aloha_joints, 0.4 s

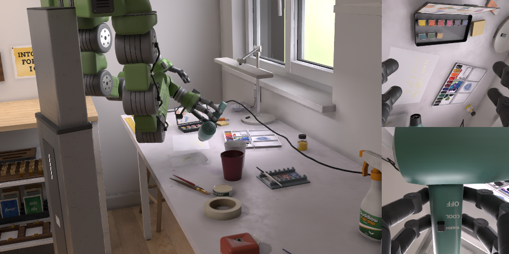R joints -54 3 26 88 67 138 70, 482 -2 152, 63 -54 -56, 27 82 -50, 29, tips 18 -21 146, 18 23 146, -18 23 146, -18 -22 146. L joints 37 -3 62 70 149 151 -89, 516 381 208, 43 -27 -86, 89 -3 45, 109, tips 19 63 147, 18 -62 147, -18 -63 146, -18 63 147. Torso joints 652. Base. Camera -527 -1574 649, 48 84 -27, 86 -51 -5
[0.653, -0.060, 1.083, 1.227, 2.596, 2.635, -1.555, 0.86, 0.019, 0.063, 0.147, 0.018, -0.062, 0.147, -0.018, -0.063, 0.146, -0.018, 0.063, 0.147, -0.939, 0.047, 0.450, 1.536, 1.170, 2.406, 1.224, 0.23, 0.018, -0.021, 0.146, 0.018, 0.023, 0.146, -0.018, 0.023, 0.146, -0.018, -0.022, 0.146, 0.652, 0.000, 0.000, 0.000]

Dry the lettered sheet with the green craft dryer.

[0.654, -0.061, 1.082, 1.227, 2.596, 2.635, -1.555, 0.86, 0.019, 0.063, 0.146, 0.018, -0.063, 0.147, -0.018, -0.063, 0.146, -0.018, 0.063, 0.147, -0.936, 0.021, 0.460, 1.562, 1.165, 2.411, 1.209, 0.11, 0.018, 0.011, 0.130, 0.018, -0.024, 0.117, -0.018, -0.024, 0.116, -0.018, 0.023, 0.118, 0.652, 0.000, 0.000, 0.000]
